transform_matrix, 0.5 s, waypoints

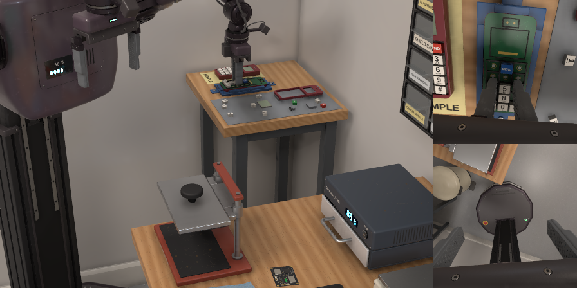R 306 -29 357, 0 0 -100, 0 -100 0, 110. L -17 668 32, 0 0 -100, 88 -47 0, 20. Base. Camera 1346 -782 880, -62 62 -47, 71 70 -1
right matrix: 1.000 -0.002 0.000 0.306 -0.002 -1.000 0.000 -0.029 0.000 0.000 -1.000 0.357; gripper: 0.110
left matrix: 0.470 0.883 0.002 -0.017 0.883 -0.470 0.001 0.668 0.002 0.001 -1.000 0.032; gripper: 0.020
base: 0.000 0.000 0.000

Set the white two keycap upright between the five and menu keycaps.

right matrix: 1.000 -0.002 0.001 0.306 -0.002 -1.000 0.001 -0.029 0.001 -0.001 -1.000 0.357
left matrix: 0.428 0.904 0.000 -0.013 0.904 -0.428 0.000 0.659 0.000 0.000 -1.000 0.040; gripper: 0.017
